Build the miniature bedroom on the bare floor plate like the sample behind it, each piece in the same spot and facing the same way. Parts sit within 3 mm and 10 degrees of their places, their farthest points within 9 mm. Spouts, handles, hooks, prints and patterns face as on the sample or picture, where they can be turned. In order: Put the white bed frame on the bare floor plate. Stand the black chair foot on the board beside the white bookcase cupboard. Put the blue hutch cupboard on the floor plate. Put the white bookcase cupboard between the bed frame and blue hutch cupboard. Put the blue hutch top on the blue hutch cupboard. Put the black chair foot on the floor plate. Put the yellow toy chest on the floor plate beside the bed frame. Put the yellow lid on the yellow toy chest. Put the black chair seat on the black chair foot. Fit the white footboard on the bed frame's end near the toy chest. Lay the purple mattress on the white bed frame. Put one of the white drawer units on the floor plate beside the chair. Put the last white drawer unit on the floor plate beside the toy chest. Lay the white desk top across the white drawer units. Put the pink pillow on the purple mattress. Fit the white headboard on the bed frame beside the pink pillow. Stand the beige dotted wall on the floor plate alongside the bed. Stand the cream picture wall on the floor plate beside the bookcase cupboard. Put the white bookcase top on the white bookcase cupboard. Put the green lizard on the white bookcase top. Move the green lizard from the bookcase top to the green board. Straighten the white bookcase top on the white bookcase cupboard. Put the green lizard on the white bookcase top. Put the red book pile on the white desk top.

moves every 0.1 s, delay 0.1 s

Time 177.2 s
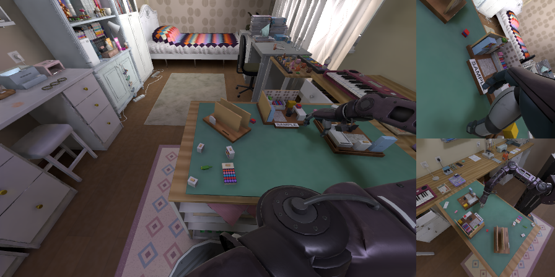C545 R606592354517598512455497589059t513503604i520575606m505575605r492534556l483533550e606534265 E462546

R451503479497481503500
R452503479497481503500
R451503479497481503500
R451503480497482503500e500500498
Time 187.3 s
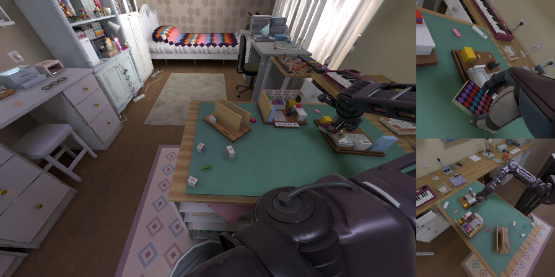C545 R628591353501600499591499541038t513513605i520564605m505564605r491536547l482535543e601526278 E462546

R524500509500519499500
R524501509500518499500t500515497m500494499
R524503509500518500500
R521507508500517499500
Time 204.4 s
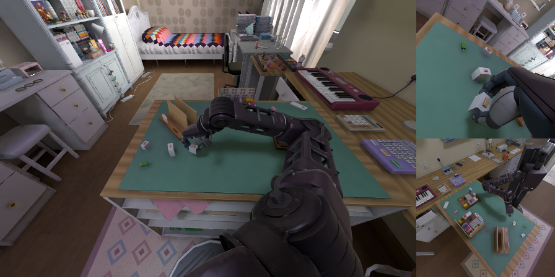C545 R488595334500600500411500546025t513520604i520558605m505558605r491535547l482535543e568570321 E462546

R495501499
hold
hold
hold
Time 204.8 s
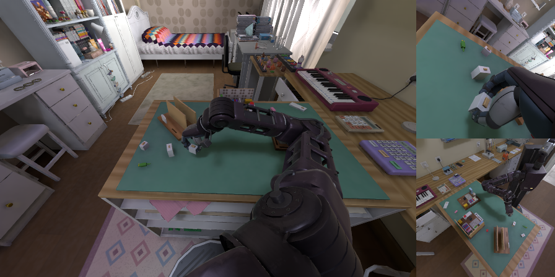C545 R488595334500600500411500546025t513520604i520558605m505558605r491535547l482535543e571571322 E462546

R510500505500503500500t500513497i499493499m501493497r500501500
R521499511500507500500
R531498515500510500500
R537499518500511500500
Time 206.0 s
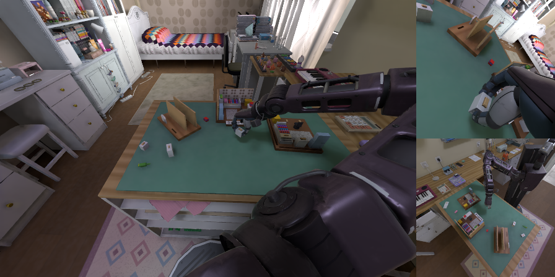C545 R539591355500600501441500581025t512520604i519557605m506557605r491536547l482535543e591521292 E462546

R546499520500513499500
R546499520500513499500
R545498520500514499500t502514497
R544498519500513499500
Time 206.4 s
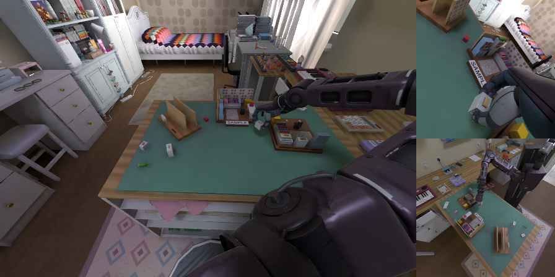C545 R560590364500600501458500591025t512520604i519557605m506557605r491536547l482535543e592521287 E462546

R545498520500513499500
R545498520501513499500
R545498521501513499500
R544498520500513499500
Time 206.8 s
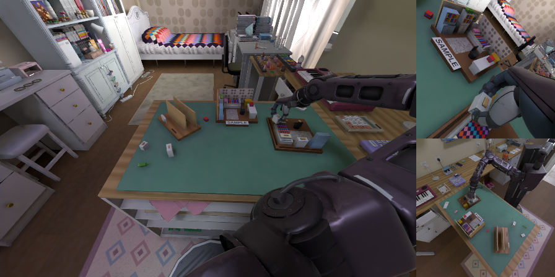C545 R578589371501600501474499597025t513520604i519557606m506557605r491536547l482535543e594524287 E462546

R545499520500513499500
R545499520500513499500
R544502520500513499500
R543507519500513499500
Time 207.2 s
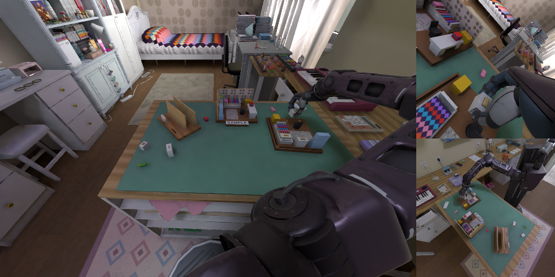C545 R599588380501600500493500600025t513520604i519557606m506557605r491536547l482535543e594530291 E462546

R537516517501512499500
R528523513501509499500
R515526508500506499500
R504524503
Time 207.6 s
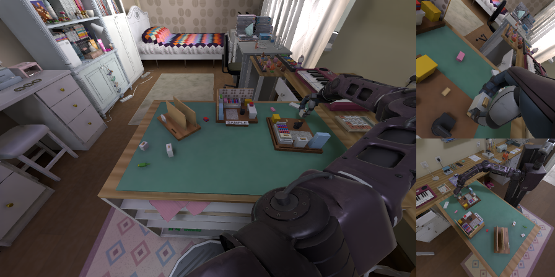C545 R615596386501600501508499600025t513520604i519557606m506557605r491536547l482535543e593539299 E462546

R498515500500502499500
hold
R496501499
hold
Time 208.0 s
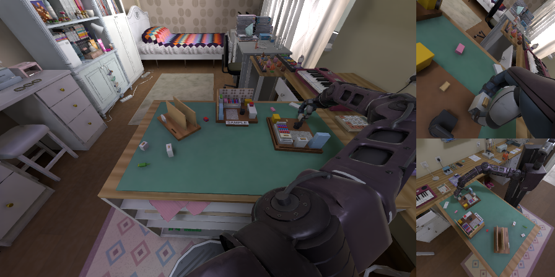C545 R616601387502600501511499599025t513520604i519557606m506557605r491536547l482535543e592542301 E462546

hold
hold
R496500499
R495500500
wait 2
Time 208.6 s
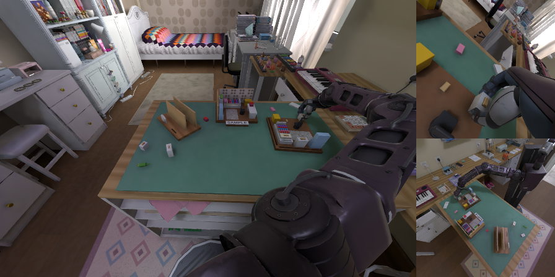C545 R616601387502600501511499599025t513520604i519557606m506557605r491536547l482535543e592542301 E462546

hold
R498502497500500502500
R499504496501500504500
R499504497
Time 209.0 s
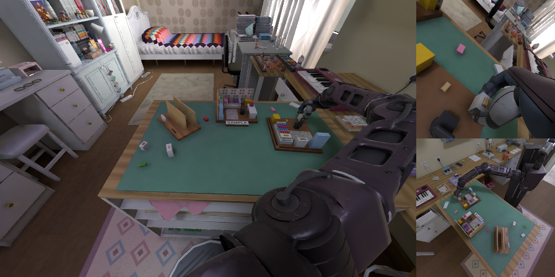C545 R616602387500600501511499599025t513520604i519557606m506557605r491536547l482535543e592543301 E462546

R497503498500500501500
R496503499
R496503499
hold
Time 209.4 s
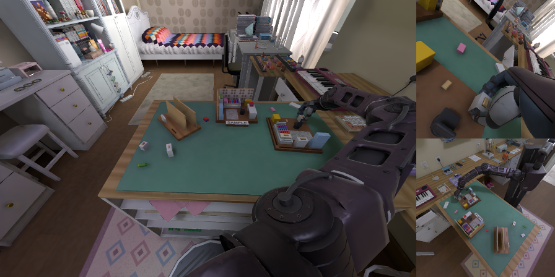C545 R616603386498600502510499599025t513520604i519557606m506557605r491536547l482535543e592544301 E462546

R496502498
hold
hold
hold
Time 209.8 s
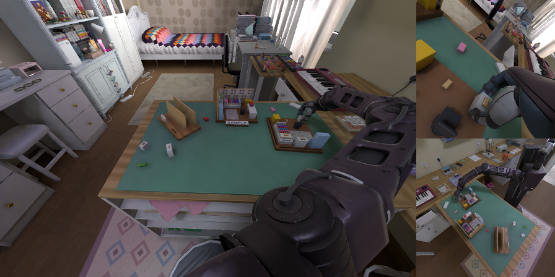C545 R616604386498600502510499599025t513520604i519557606m506557605r491536547l482535543e592544301 E462546

Rt502524492i499488496m499489496l500499500
R497502499t504536484i498481493m498483493r500500501
Rt505539482i498480492m498482492
R496502499t505539481i498479492m499481491r500500499
R496504499500501501500r500500499
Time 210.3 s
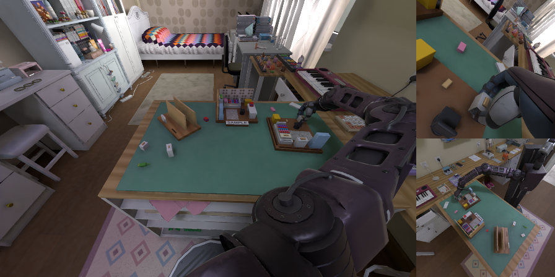C545 R616604386498600502510499599024t513520604i519557605m504557604r491536548l481535543e592544302 E462546

R496506498m500482492
R495507498499500501500
R495507498
R495508498
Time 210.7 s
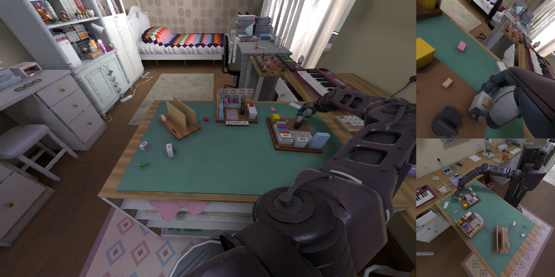C545 R617605386496600502511498599023t513521604i521557605m507557605r491536547l481534543e592545302 E462546

R495509498
hold
hold
R494506499t503530488i497484495m498485494
R494502499t501511498i499495499m499495499
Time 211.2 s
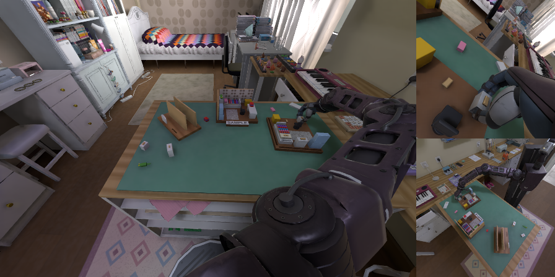C545 R617605387496600502511498599023t513521604i521557605m507557605r491536547l481534543e592545303 E462546

R495501499t500499500i500501500m500501500
R495501498t500497500i500503500m501503500
R495500498t500496500i500505500m501505500
R495498498t500493500i500507500m500508500r500498502l500500502
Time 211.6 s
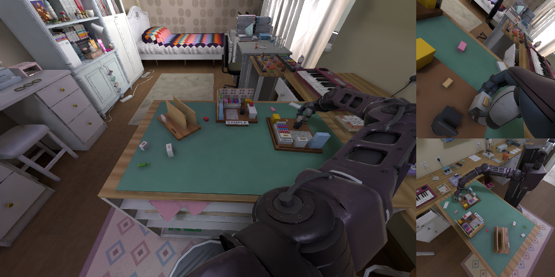C545 R616605386496600501511499599028t513519604i521559605m507559605r491536547l481534543e592545302 E462546

R496492498t500495500i499505500m499505500r500497503l500499503
R497486498i499502500m498502500r500498505l501499505
R497484499500501500500t499500500l501500503
R497487499t500501500m499499500r500500503l500500502
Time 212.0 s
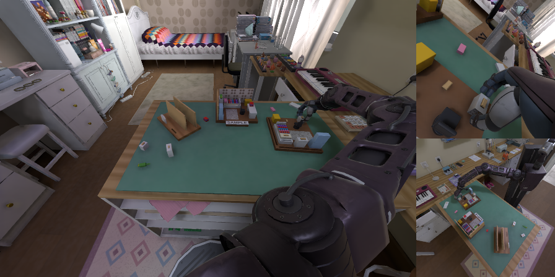C545 R616601386496600501511499599039t513513604i520565605m506566605r491533551l482533547e592543301 E462546

R496493499l500500501
Rr500500502l500500501
Rl501500501
R497500499r500500502
Rl500500501
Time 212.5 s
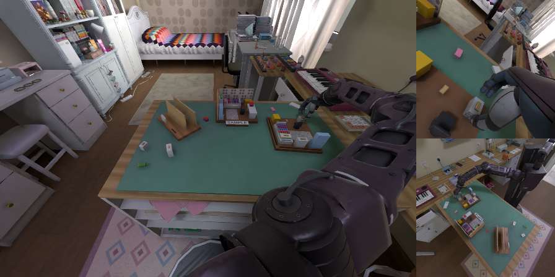C545 R616598386496600501511499599038t513514604i520565605m505565605r491533554l482534549e592542300 E462546

R495499499500499500500t500496500i500504500m500504500
R487492497500495499500
R478485495500491498500
R468485493500487498500l501499500
R461490492500484498500
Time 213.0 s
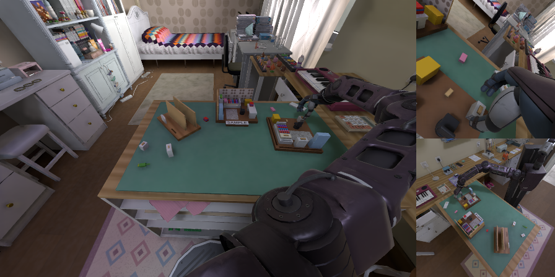C545 R612595385497600501504499600045t513511604i520568605m505569605r491533555l481534549e593540298 E462546

R457496492500482498500
R454499492500481497500l500500501
R453500491500481497500e502499496
R454500490500481498500e501498497
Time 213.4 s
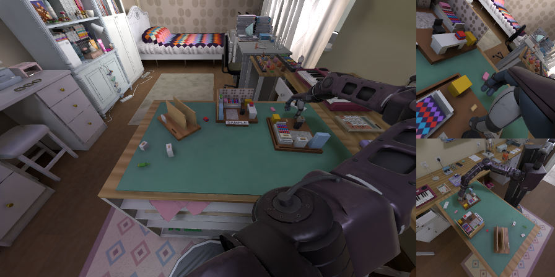C545 R593592382501600502475499597046t513510604i520569605m505569605r491533555l482533550e595535294 E462546

R454500491500480498500
R454501491501481498500
R453501491501481498500
R454500491501481498500
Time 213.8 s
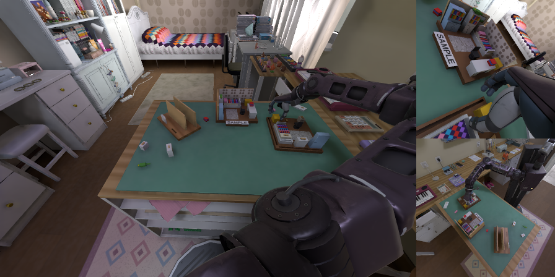C545 R576592378504600503451499587046t513510604i520569605m505569605r491533555l482533550e595534294 E462546

R454500491501480498500
R454501491501481498500
R454501491501481499500
R453501491502481499500
